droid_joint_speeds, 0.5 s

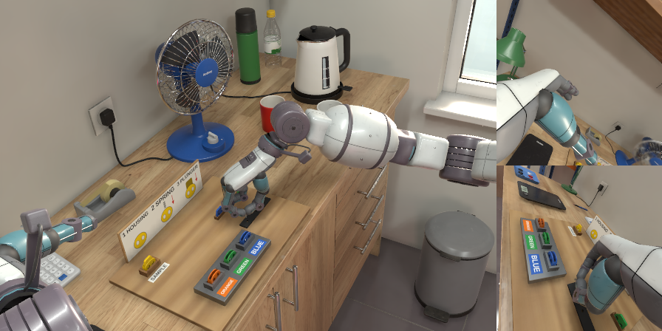R joints 61 45 -27 97 69 -69 -14, 775 -270 46, 5 11 -99, 76 64 11, 0, tips 24 47 133, 28 65 136, 9 55 81. L joints 75 34 -5 104 60 -76 73, 814 240 457, 31 -87 -37, -94 -34 1, 119, tips 21 13 152, 30 -130 154, 6 -130 154. Torso joints 479. Camera 357 549 873, 35 -72 -60, -92 -38 -8

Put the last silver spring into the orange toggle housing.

[-0.07, -0.02, -0.20, 0.51, -0.73, 0.34, -0.27, 1.00, 0.000, 0.000, 0.000, 0.000, 0.000, 0.000, 0.000, 0.000, 0.000, 0.00, 0.00, 0.00, 0.00, 0.00, 0.00, 0.00, 0.00, 0.000, 0.000, 0.000, 0.000, 0.000, 0.000, 0.000, 0.000, 0.000, 0.000]
